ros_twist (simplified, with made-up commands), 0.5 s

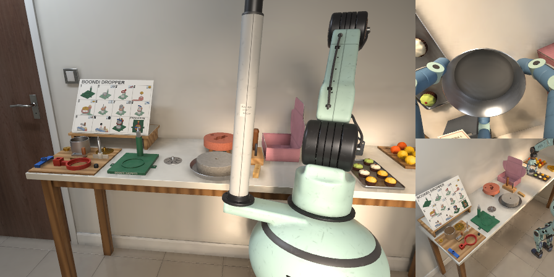R 514 -38 123, -1 0 -100, 64 77 -1, 93, tips 0 -57 147, 47 26 147, -47 26 147. Base. Camera -736 42 525, 88 35 -33, 38 -93 0

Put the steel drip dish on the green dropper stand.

twist: {linear: {x: -0.206, y: -0.031, z: 0.045}, angular: {x: 0.00, y: -0.02, z: -0.02}}
gripper: {position: 0.078}
thumb: {thumb_x: 0.000, thumb_y: 0.000, thumb_z: 0.000}
index: {index_x: 0.000, index_y: 0.000, index_z: 0.000}
middle: {middle_x: 0.000, middle_y: 0.000, middle_z: 0.000}
cmd_vel: {linear: {x: 0.000, y: 0.000}, angular: {z: 0.000}}
